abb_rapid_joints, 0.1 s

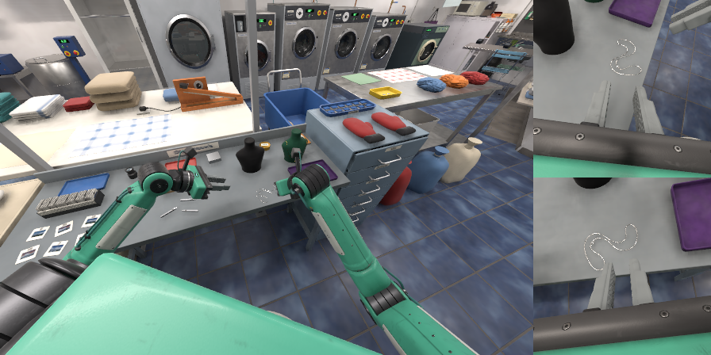R joints 34 1 -45 110 -162 92 17, 565 92 967, 51 40 -76, 62 -78 0, 18. L joints -6 46 10 135 66 -66 169, 485 288 1001, 63 -53 -58, -65 -76 -1, 28. Torso joints 664. Camera 131 25 1457, 67 20 -72, 29 -96 0
T_ROB_R: MoveAbsJ [33.8,1.2,-44.5,110.1,-162.5,91.9,16.8], vmax, fine, tool0;
T_ROB_R: g_MoveTo 17.9;
T_ROB_L: MoveAbsJ [-6.4,45.9,10.0,135.0,66.1,-65.8,168.5], vmax, fine, tool0;
T_ROB_L: g_MoveTo 27.6;
Set_torso [664.4];

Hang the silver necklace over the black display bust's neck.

T_ROB_R: MoveAbsJ [38.3,0.2,-50.1,105.2,-161.6,93.5,25.1], vmax, fine, tool0;
T_ROB_L: MoveAbsJ [-2.1,41.9,6.3,134.1,61.5,-71.2,169.6], vmax, fine, tool0;
